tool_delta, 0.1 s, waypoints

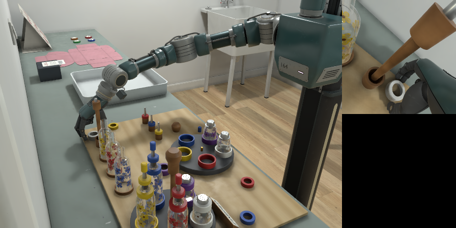R -277 590 967, 0 100 1, -86 1 -51, 51, tips 15 14 125, 23 81 126, 6 79 126, -10 40 66, -22 39 59. Base. Camera 621, 0 47 88, 100 0 0

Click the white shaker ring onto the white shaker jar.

R500500502500500500493t500503500i500496500m500495500r500500499l500500500 B500500500
